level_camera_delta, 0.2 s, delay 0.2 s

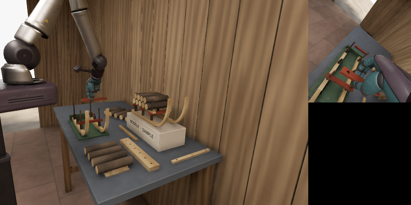R -345 251 1038, 0 100 -1, -55 1 84, 12, tips 15 33 124, 24 60 125, 6 60 125, -10 42 56, -22 42 51. Base. Camera 465, 1 24 97, 100 -4 0

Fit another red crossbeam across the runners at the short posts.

R434547559501500500488t503527489i497486495m499485493r500500500l501500500
